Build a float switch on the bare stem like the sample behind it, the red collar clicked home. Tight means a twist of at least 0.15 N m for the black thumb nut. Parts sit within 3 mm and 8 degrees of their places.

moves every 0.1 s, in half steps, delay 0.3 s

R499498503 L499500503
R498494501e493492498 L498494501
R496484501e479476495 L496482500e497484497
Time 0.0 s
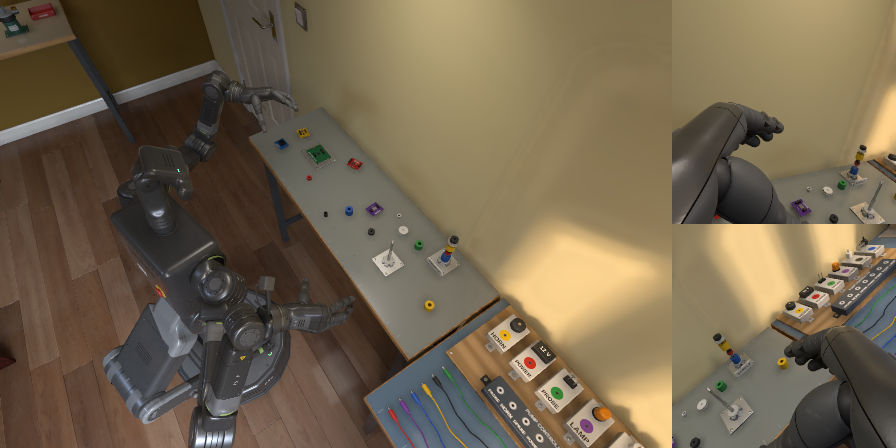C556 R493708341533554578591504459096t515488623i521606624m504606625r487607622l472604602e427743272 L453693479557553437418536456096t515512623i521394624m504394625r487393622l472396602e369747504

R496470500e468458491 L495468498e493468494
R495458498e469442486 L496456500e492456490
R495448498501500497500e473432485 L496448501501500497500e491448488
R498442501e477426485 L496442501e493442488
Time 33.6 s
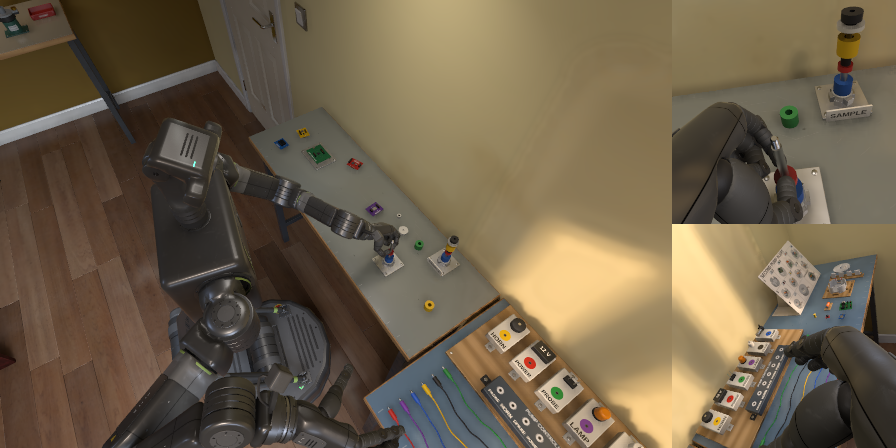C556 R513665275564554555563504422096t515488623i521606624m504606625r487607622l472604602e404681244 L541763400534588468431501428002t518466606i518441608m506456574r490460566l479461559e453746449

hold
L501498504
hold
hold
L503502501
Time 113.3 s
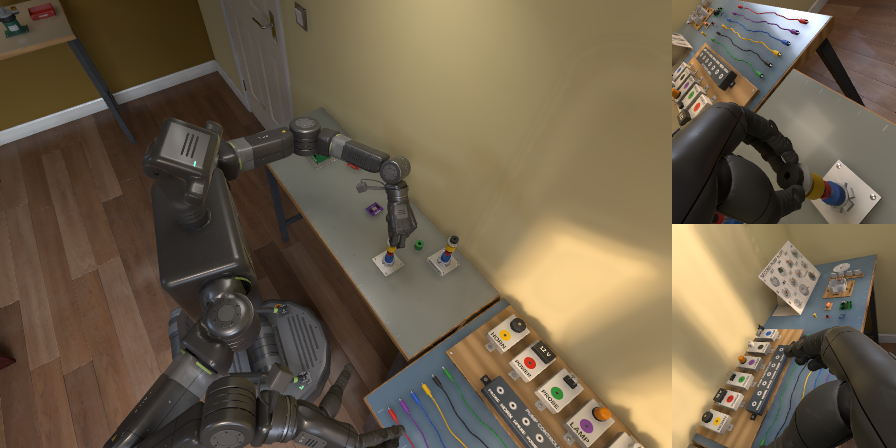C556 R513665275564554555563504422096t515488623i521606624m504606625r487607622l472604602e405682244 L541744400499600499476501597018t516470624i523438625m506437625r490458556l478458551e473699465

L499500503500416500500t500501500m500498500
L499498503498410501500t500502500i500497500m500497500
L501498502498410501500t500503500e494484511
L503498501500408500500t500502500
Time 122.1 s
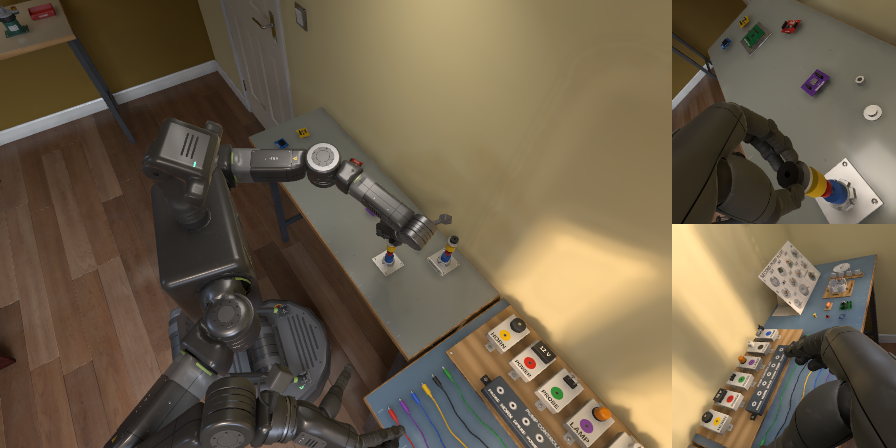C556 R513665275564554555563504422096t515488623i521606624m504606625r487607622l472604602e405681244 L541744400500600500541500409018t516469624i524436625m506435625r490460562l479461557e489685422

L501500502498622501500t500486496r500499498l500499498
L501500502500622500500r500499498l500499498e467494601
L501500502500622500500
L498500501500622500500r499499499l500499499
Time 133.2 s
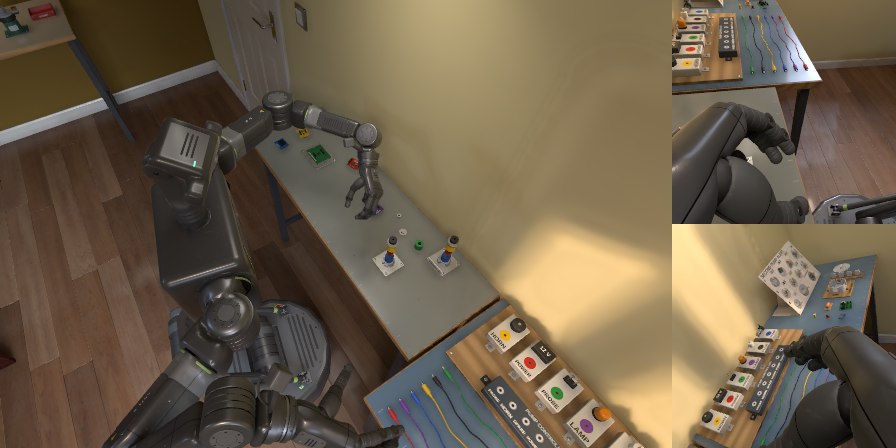C556 R513664275564554555563504422096t515488623i521606624m504606625r487607622l472604602e404681244 L511728416450577461439500579040t515481624i524425625m506426625r490460566l478461559e452693487

hold
hold
hold
hold
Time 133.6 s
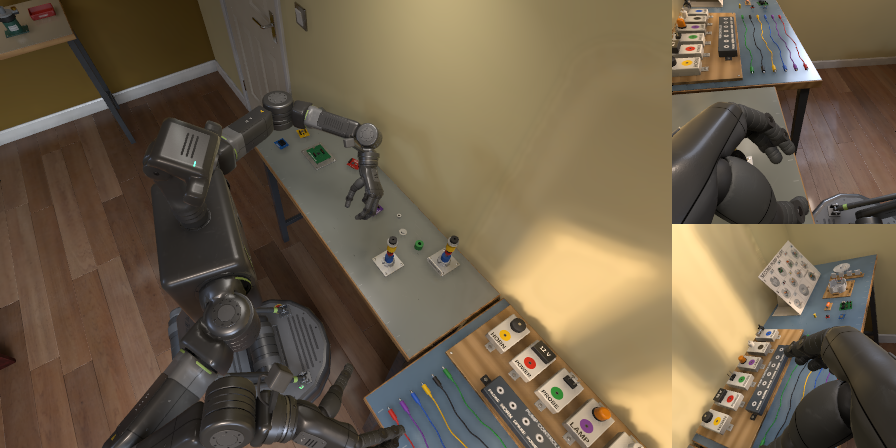C556 R513665275564554555563504422096t515488623i521606624m504606625r487607622l472604602e404681244 L511728416449577461439500579040t515481624i524425625m506426625r490460566l478461559e452693487

hold
hold
hold
hold
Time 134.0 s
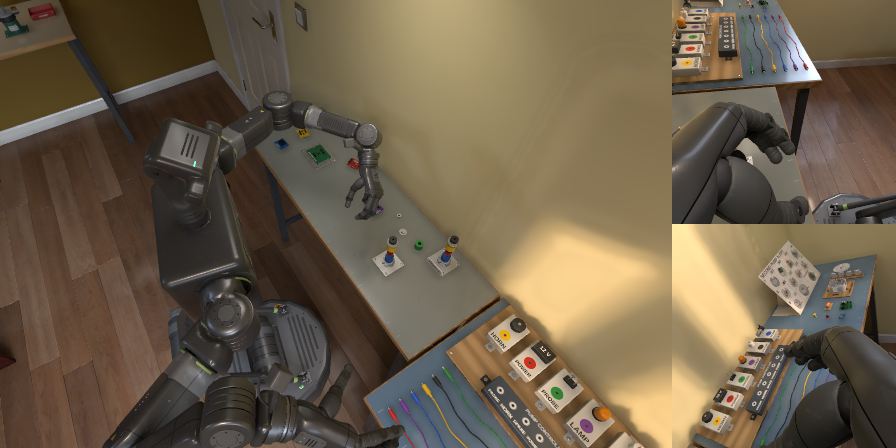C556 R513665275564554555563504422096t515488623i521606624m504606625r487607622l472604602e404681244 L511728416449577461439500579040t515481624i524425625m506426625r490460566l478461559e452693487

done
